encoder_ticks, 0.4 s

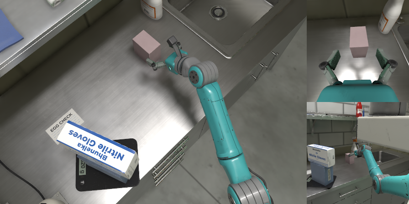R joints 25 53 59 26 -55 -27, 1197 -326 1021, 88 -2 -47, -2 -100 0, 96. Camera 766 69 1985, 29 -23 -93, -70 -72 -4
2332,2648,2723,2341,1420,1740,96

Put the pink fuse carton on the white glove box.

2327,2675,2650,2350,1462,1721,87
